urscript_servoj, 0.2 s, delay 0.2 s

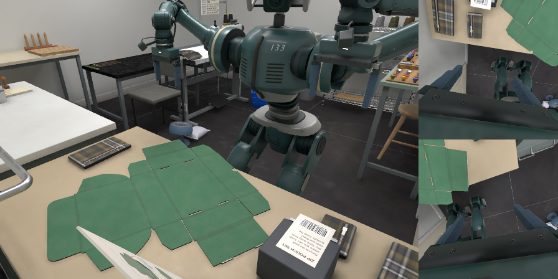R joints -8 117 25 131 -60 84 -133, 307 -295 217, 0 0 -100, 0 -100 0, 110. L joints 9 120 18 121 -51 95 -145, 298 336 296, 0 0 -100, 0 -100 0, 110. Torso joints 308. Base. Camera 925 547 501, -62 -63 -47, -70 71 -1
servoj([-0.1406, 2.0461, 0.4345, 2.2789, -1.0409, 1.4616, -2.3228]) # right
rq_move(0) # right
servoj([0.1517, 2.0900, 0.3068, 2.1070, -0.8879, 1.6654, -2.5285]) # left
rq_move(0) # left
set_torso([0.308])
set_base([0.000, 0.000, 0.0000])

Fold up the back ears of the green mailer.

servoj([-0.1310, 2.0392, 0.4320, 2.2850, -1.0426, 1.4654, -2.3195]) # right
servoj([0.1589, 2.0884, 0.3057, 2.1109, -0.8869, 1.6690, -2.5259]) # left
set_base([0.036, -0.008, 0.0761])
